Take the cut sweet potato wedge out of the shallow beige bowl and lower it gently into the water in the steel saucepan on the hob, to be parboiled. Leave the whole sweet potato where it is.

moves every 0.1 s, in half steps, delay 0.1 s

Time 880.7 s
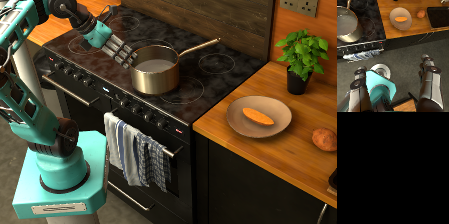C541 R456674514552585513559476423106t500436622i519562623m500562623r481562623

hold
R504502501500502500500t500503500i500496500m500496500r500496500
R509504504501504498500t500507500i500493500m500493500r500493500
R518506509500508496500t500510500i500490500m500490500r500490500
R528510515498512493500t500511499i500490499m500490499r500490499
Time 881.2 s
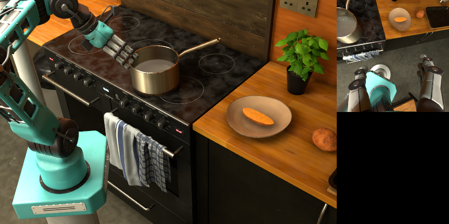C541 R458675515553584512557475422101t500441622i519557624m500557624r481557624

R545518524499518491500t500509499i500490499m500490499r500490499
R561524530500524489500t500508500i500489500m500489500r500489500
R573528534501528487500t500506500i500495500m500495500r500495500
R580532537503530486500t500506500i500494500m500494500r500494500
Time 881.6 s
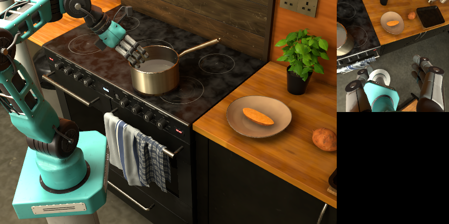C541 R469679520559581503543472414079t500451622i519544623m500544623r481544623

R586536537503532486500t500507500
R587538536503530486500t500499500i500497500m500497500r500497500
R589540536503528486500t500505500i500494500m500494500r500494500
R586540533504528489500t500500499i500499500m500499500r500499500
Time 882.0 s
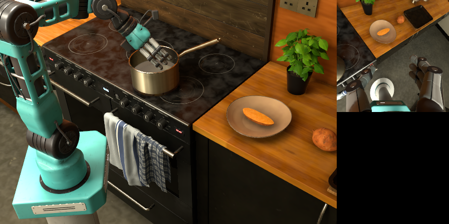C541 R488687528566575490519471406071t500455622i519540623m500540623r481540623

R587542531504528489500t500503499i500501500m500501500r500501500
R585544529502526488500i500502500m500502500r500502500
R585548529502526488500t500502500
R586550527502526488500
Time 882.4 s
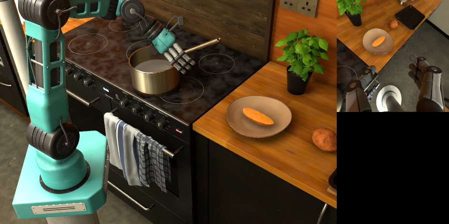C541 R504696534568570479499472404068t500457622i519540623m500540623r481540623

R585552524502524490500
R584554521502522490500
R582554521504522489500
R579558522504522491500
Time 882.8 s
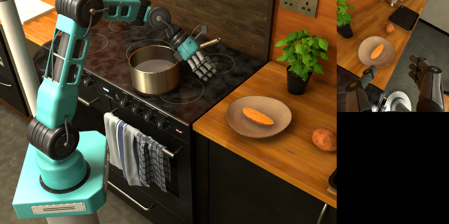C541 R526709539568565466477475406067t500458622i519540623m500540623r481540623

R578562519504522491500
R577564517504522491500
R576564514505522491500
R574566513505522491500
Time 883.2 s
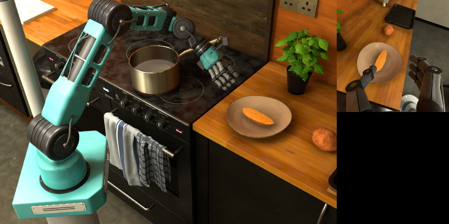C541 R543723543565562457460480411067t500458622i519540623m500540623r481540623

R567564511505520491500
R557560509505516493500
R545552506504512495500
R535544503504510495500
